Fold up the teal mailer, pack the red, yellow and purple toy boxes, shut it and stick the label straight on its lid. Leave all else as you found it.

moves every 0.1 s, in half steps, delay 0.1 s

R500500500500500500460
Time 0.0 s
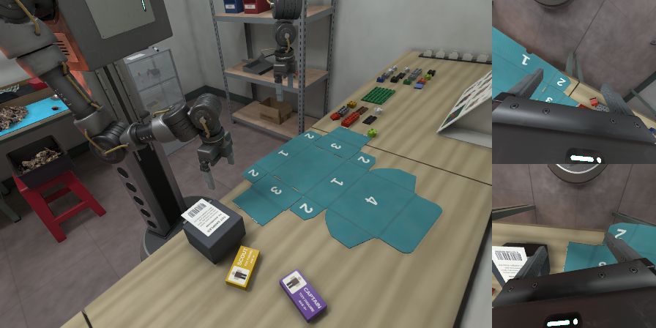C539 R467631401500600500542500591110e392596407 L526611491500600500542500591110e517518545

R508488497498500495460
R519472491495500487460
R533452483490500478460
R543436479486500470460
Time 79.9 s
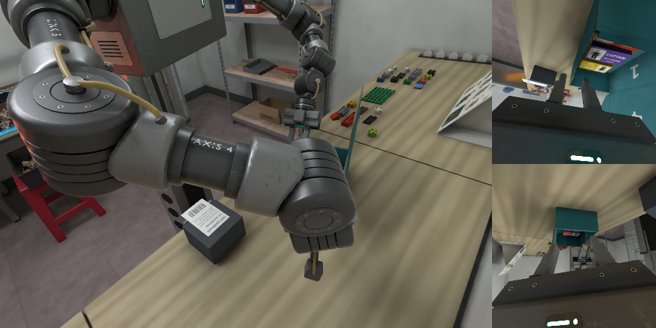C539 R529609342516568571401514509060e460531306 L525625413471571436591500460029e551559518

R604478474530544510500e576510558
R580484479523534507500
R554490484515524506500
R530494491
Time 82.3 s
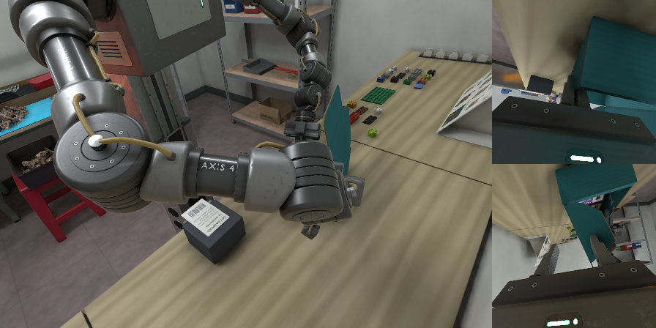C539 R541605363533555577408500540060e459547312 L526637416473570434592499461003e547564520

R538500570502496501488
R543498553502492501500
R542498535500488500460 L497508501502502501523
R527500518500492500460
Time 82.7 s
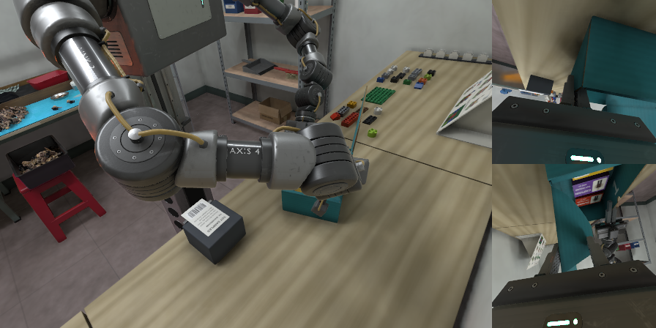C539 R548605375530555578407500536042e465549318 L527637416473570434592500461003e547564519

R512500507500496500490
R502500501500500500490
R497500501500500500495
hold
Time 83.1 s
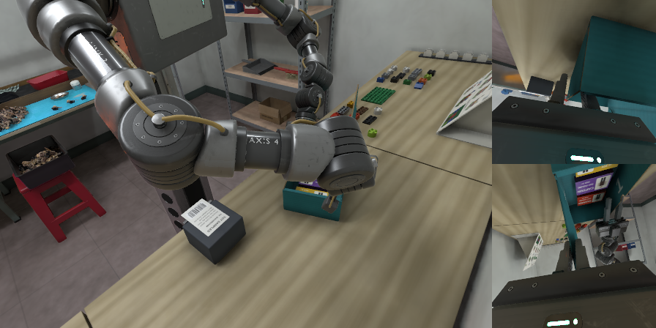C539 R551606377528555579406500533008e471547322 L526638416472571435592500460026e547565519

R500500500
hold
hold
hold
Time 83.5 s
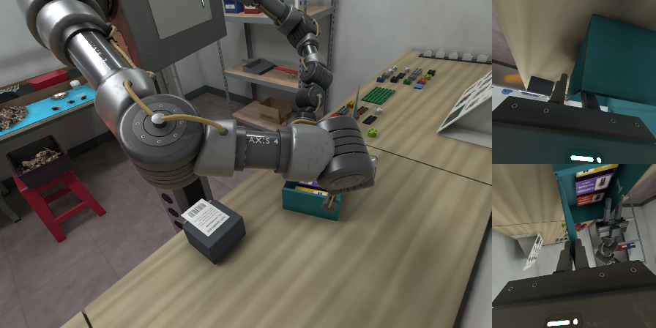C539 R551605377528555579406500533007e471547322 L526638416472571435592500460026e547565519

L502480505
L507456514
L516432524
L523424533500500500474e526450541
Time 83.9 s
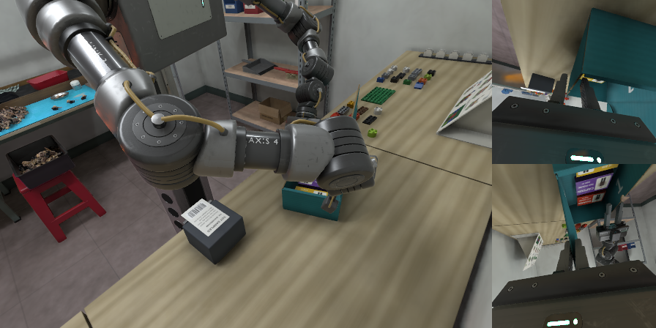C539 R551605377528555579406500533007e471547322 L527632418472571435592500461026e548563521

L546434541e527444544
L568452546e521446543
L582462547500498500500e517448542
L584468548
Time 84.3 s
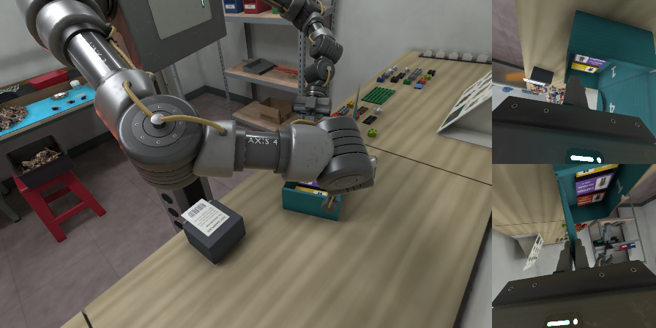C539 R550605377528555579406500533007e471547322 L535621425472571435592500461000e553552529

L588468550
L583468550
L586466549498498499500
L587466547
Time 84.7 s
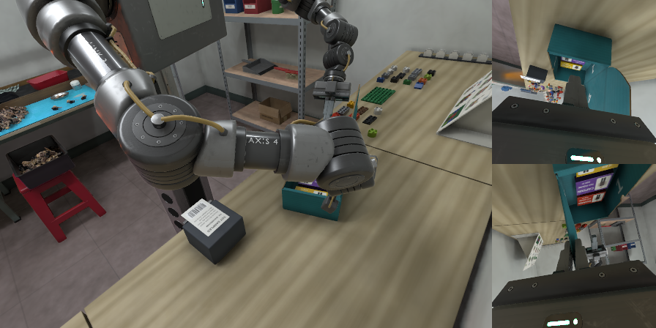C539 R551605377528555579406500533007e471547322 L552615435473571435592500461000e555543536

L588464534500498500500
L589462515
L592468493
L586476471
